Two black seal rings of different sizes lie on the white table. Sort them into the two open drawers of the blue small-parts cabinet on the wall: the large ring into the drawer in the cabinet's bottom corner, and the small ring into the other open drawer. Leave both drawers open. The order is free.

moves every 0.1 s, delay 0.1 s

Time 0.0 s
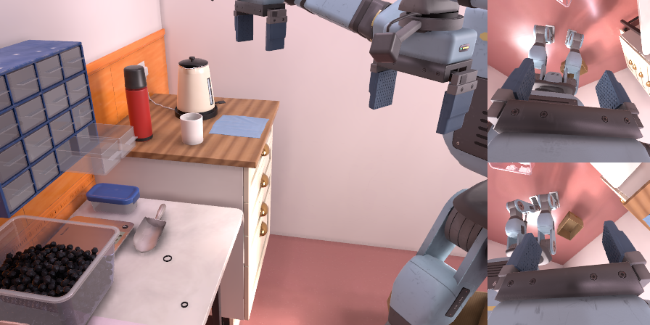C528 R507547465500600500445500583094e533527559 L555553379500600500445500583094e607518294

hold
R498506499500501500500
R495515498500502500494e496509499
R491527496500504500500e493517499
R487539495500506500490
R484546494500508500500
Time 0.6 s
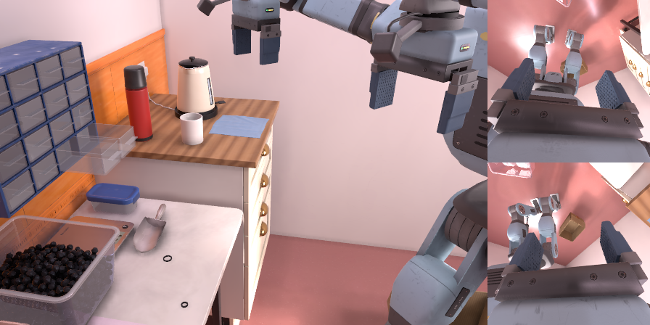C528 R505556464500600500449500586084e531531558 L555553379500600500445500583094e607518294

R484549493500508500496
R484551493500508500500e492514496
R483552493500508500495e491513495
R482552493500508501500e490509492
R483551493500508501496e489510491
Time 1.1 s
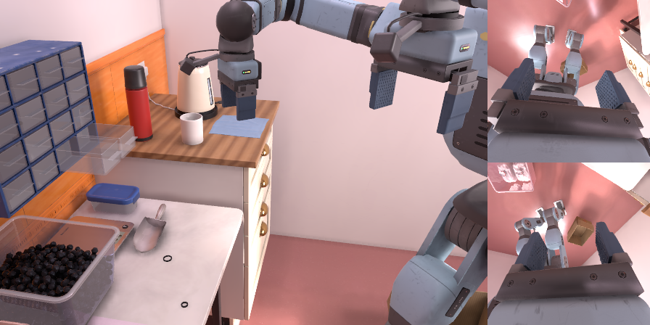C528 R495584460501600501463500593075e527537556 L555553379500600500445500583094e607518294

R483552493499509500500e488508489
R483552493499509500495e487503487
R483551492500508501500e485505484
R483551492500508501496e484511482
R482552492500508500500e483511481
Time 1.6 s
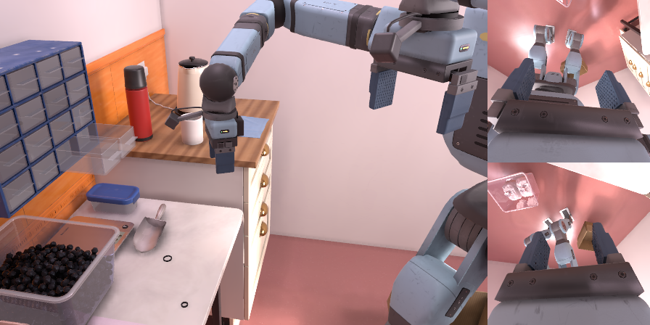C528 R486613456500600501478499598062e520540548 L555553379500600500445500583094e607518294

R482552493499508500496e482509477
R483552493499508501500e483508476
R483551493500508501495
R482550492500509500500e484520476
R482551492500509500496e487526475
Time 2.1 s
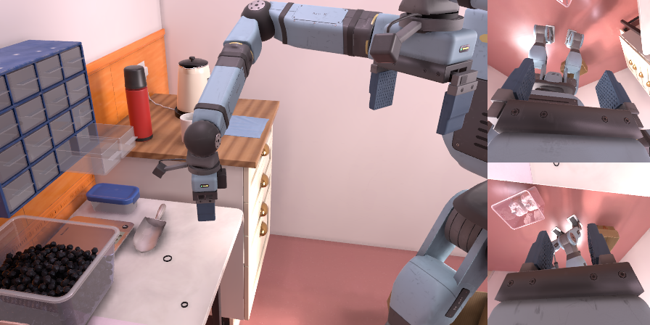C528 R477642452500600501493500600053e510547535 L555553379500600500445500583094e607519294

R483553493500508500500e487525474
R483552493499508501495e487522471
R483551492499508501500e489524470
R482550492500508501497
R483548493500508501500
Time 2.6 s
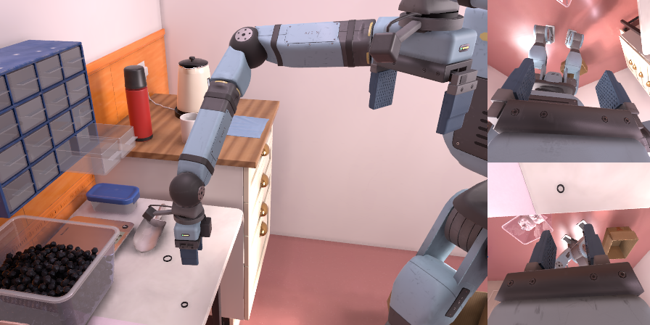C528 R467670448500600500509500600041e503560520 L555552379500600500445500583094e607518294

R485545494500507500500
R488535495500506500500
R491524496500504501500
R495513497
hold
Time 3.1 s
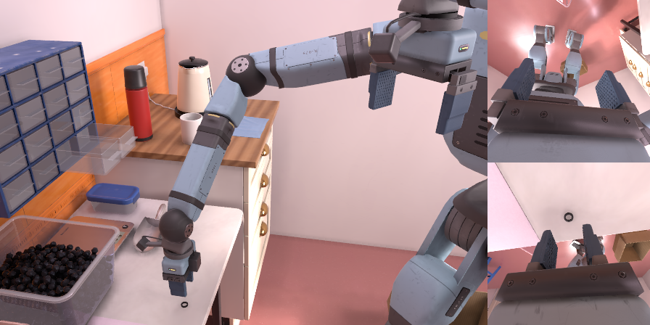C528 R461689445500600501520499598041e501574506 L554553379500600500445500583094e607518294

R499500500500501500500
hold
hold
R501504500
R501511500
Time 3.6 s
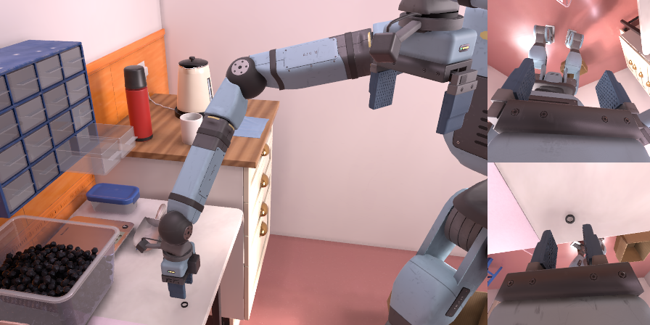C528 R461691445500600500521500598041e501575505 L555553379500600500445500583094e607518294

R501518500
R502523500
R502523500
R501518500e501510491
R500512500e500506493
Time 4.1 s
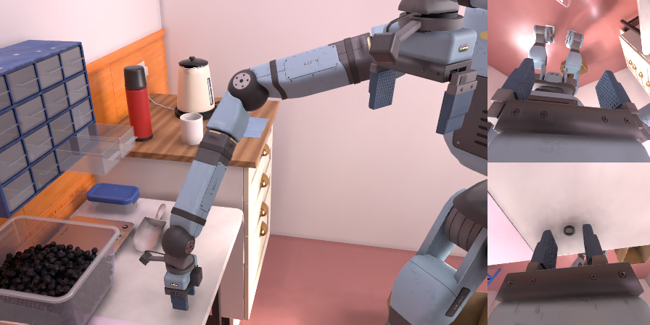C528 R462701445500600500521500598041e502582501 L555553379500600500445500583094e607518294

R500508500
R500505500
hold
R500501500500500500460
hold
hold
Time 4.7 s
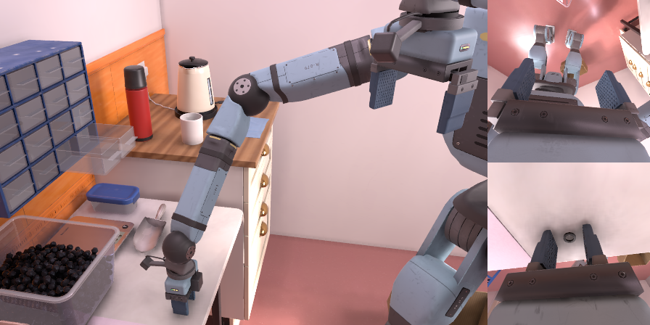C528 R462704445500600500521500598041e503584499 L555553379500600500445500583094e607518294

hold
hold
R500501501500500500500
hold
hold
R500491501
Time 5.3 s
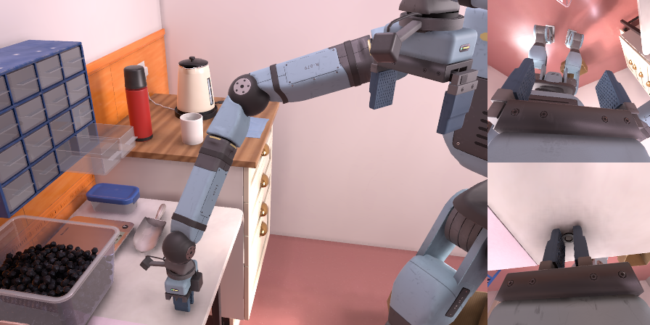C528 R461704445500600500521500598016e503584499 L555553379500600500445500583094e607518294

R500480501
R497468503
R495460507500500501500
R491455512500500502500
R488453516501500502500
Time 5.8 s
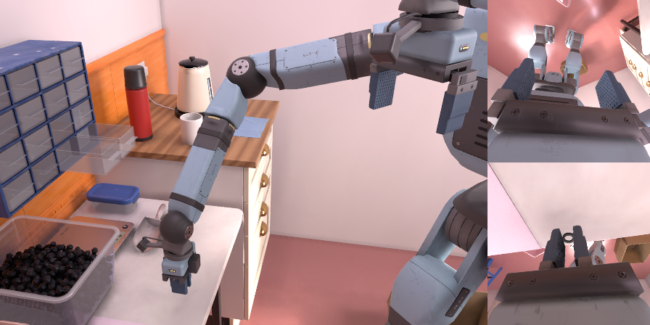C528 R460689447499600500521500598016e501576506 L555553379500600500445500583094e607518294

R487453518501500502500e503470526
R486453519501500502500e504471524
R485453519501500502500
R486453520501500503500
R486453520500500503500
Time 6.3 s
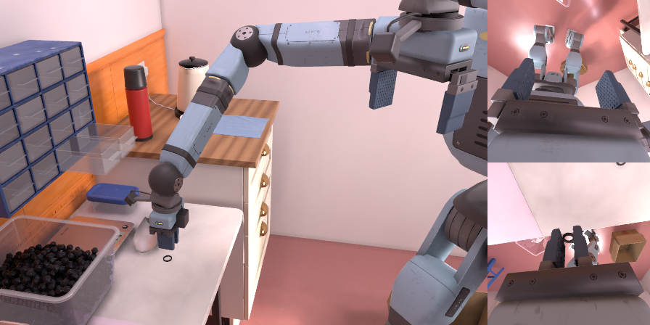C528 R452663457494600502521500598016e503560521 L555553379500600500445500583094e607518294

R486453519500500502500
R486454519501500502500
R485454520501500503500
R484454520501500503500e511484517
R482455521501500502500
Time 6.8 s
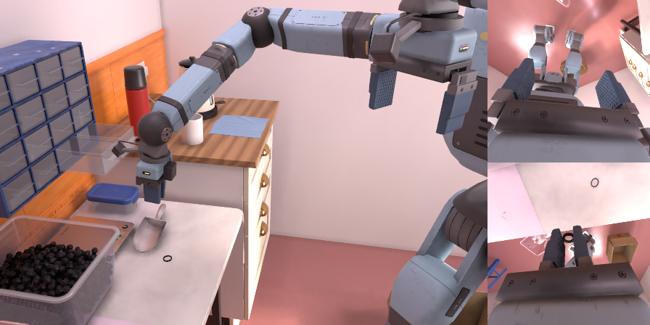C528 R445639467489599502521500598016e510551535 L555553379500600500445500583094e607518294

R478458522501500502500
R474462524501500502500
R469467525501500502500
R465472527501500502500
R461478527500500502500
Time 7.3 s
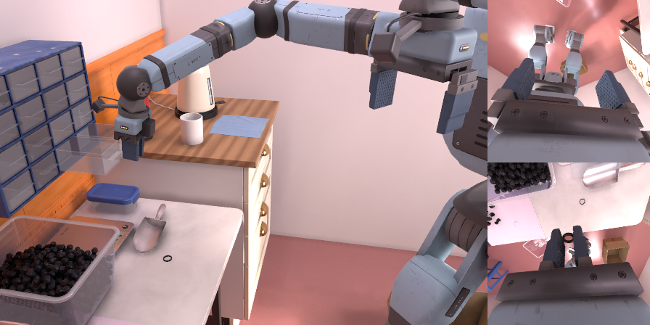C528 R430615481485599503520500598016e513545540 L555553379500600500445500583094e607518294

R459484526e491494485
R461490524
R465495520501500501500
R473499515
R482500509
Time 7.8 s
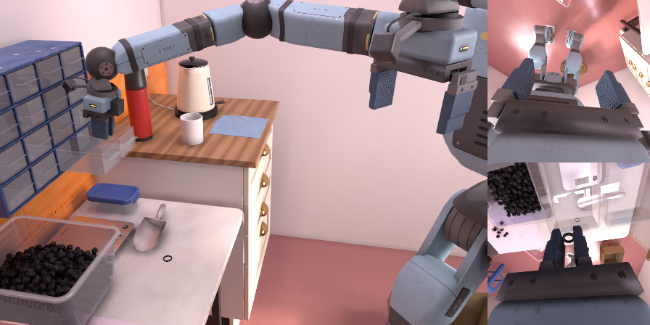C528 R411609493484599503520500598016e508544532 L555553379500600500445500583094e607518294

R491501505
hold
hold
hold
R498508501
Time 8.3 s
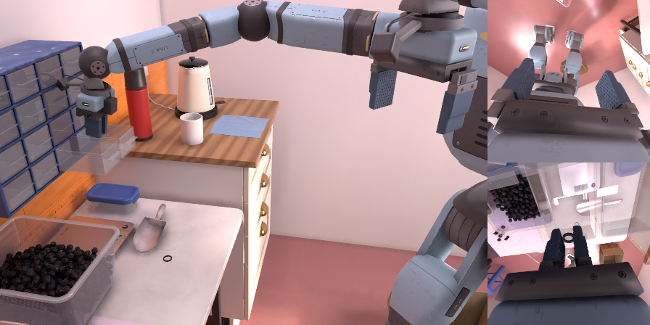C528 R406608496483599504520500598016e506545528 L555553379500600500445500583094e607518294

R496516502
R496522503
R496525502
R497527501
R498527501
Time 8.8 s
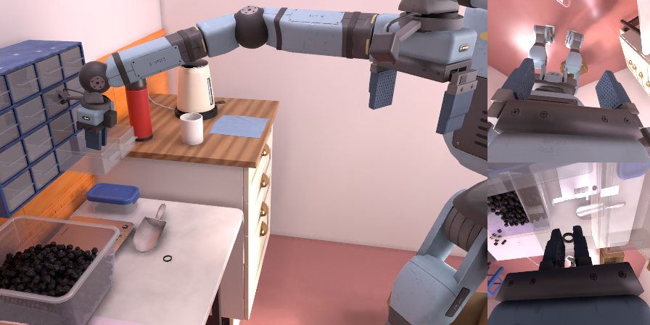C528 R404619497483599504520500598016e505549525 L555553379500600500445500583094e607518294

R498523500
R498517500
R499512500
R501508500500500500510
R501504500500499500507
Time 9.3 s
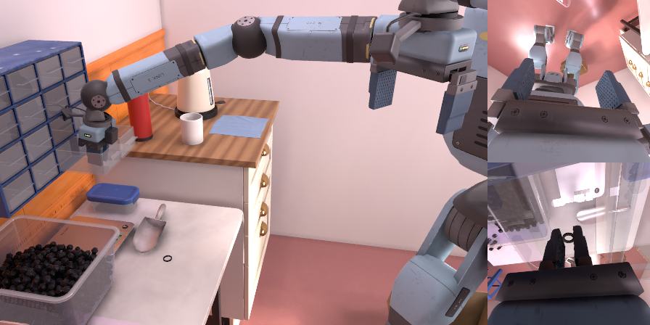C528 R403629497483599504520500598016e503554521 L555553379500600500445500583094e607518294

hold
hold
hold
hold
R501490500
R502479499
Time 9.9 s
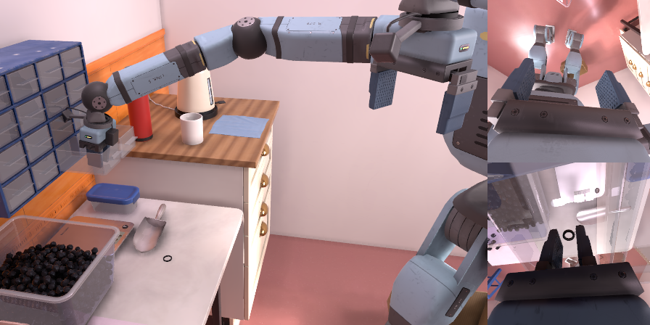C528 R403629497483599504519500598023e503555521 L555553379500600500445500583094e607518294

R503466499
R506459499e507479513
R516460497
R528467494
R540486492
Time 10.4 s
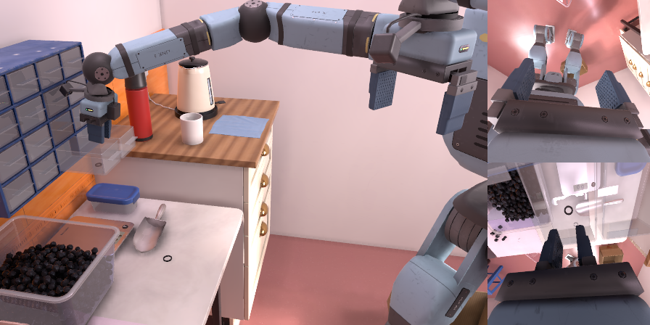C528 R407612496483598504519500598023e507546529 L555553379500600500445500583094e607519294

R547506491500501499503
R545524491499500498500
R538536491499500497507
R530545493499500497500
R522549495499500497503e500507500
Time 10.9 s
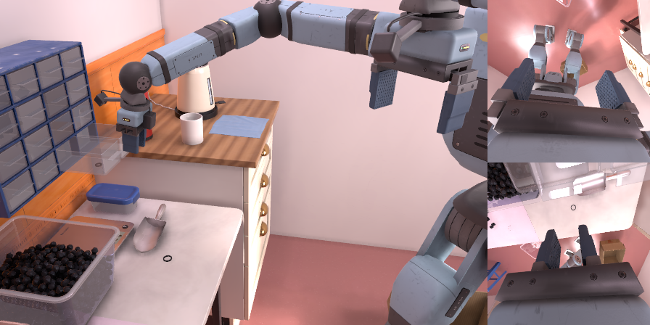C528 R431619491485599503520500598030e517546545 L555553379500600500445500583094e607519294

R516552497499500497500
R511552498499500497503
R508554499499500496500
R506553498499500496504
R506553499500500497500
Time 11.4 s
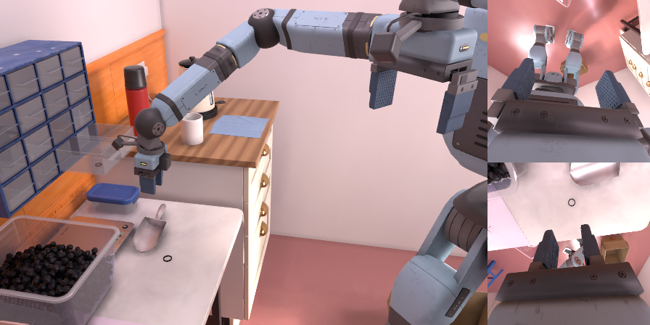C528 R438645490491600502520500598036e514552541 L555553379500600500445500583094e607518294

R506553499500500497503e488519479
R507553498499500497500e489521478
R506551498499500497503e491524478
R506548499499500498500e492526479
R505542499499500498500
